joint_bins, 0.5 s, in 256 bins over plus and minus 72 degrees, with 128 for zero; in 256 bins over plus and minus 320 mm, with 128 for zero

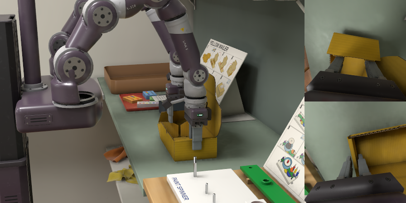R joints -1 32 25 103 -1 20 3, 420 -184 51, 0 0 -100, 2 100 0, 21. L joints -24 37 17 98 -1 28 -67, 430 25 74, 1 1 -100, 100 -4 1, 62. Torso joints 781. Base. Camera -5 -1613 584, 19 95 -26, 98 -21 -2

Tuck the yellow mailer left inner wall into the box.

127 119 124 132 128 137 129 58 128 128 128 128 128 128 128 170 128 128 128 128
